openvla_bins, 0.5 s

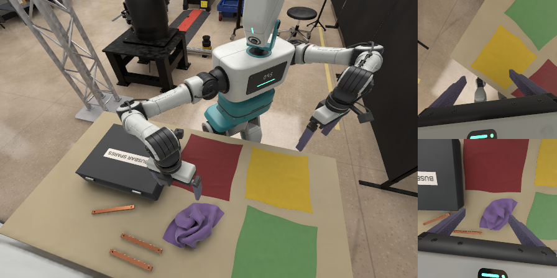R -99 167 629, 3 60 80, 92 29 -25, 128. L 391 1 700, 2 61 79, -86 42 -30, 128. Base. Camera 780, -2 -61 -79

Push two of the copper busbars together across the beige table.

101 149 124 129 162 173 255 128 128 128 128 128 128 255 128 128 128
